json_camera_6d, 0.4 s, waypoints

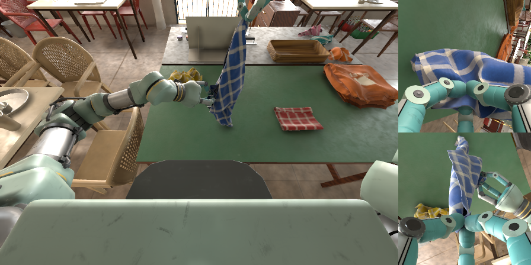R 127 -300 339, -17 48 86, -88 31 -35, 0, tips 0 -9 143, 6 5 141, -5 6 141. L 47 -144 547, 73 -7 68, 9 -98 -20, 0, tips 0 9 143, 6 -2 142, -7 -2 142. Base. Head 0 58. Camera 1389, 0 -53 -85
{"right": {"position": [0.127, -0.300, 0.339], "rotation": [0.438, 0.818, -0.373, -0.883, 0.314, -0.348], "gripper": 0.000, "thumb": [0.000, -0.009, 0.143], "index": [0.006, 0.005, 0.141], "middle": [-0.005, 0.006, 0.141]}, "left": {"position": [0.047, -0.144, 0.547], "rotation": [-0.679, -0.207, 0.704, 0.088, -0.975, -0.202], "gripper": 0.000, "thumb": [0.000, 0.009, 0.143], "index": [0.006, -0.002, 0.142], "middle": [-0.007, -0.002, 0.142]}, "base": [0.000, 0.000, 0.000], "head": [-0.001, 1.012]}

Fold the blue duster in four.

{"right": {"position": [0.113, -0.312, 0.366], "rotation": [0.542, 0.787, -0.296, -0.828, 0.438, -0.351], "gripper": 0.022, "thumb": [0.000, 0.014, 0.127], "index": [-0.018, -0.011, 0.120], "middle": [0.019, -0.011, 0.119]}, "left": {"position": [0.047, -0.127, 0.497], "rotation": [-0.777, -0.080, 0.625, 0.125, -0.992, 0.029], "gripper": 0.026, "thumb": [0.000, -0.013, 0.128], "index": [-0.022, 0.013, 0.117], "middle": [0.022, 0.013, 0.117]}, "base": [0.000, 0.000, 0.000], "head": [-0.003, 1.010]}
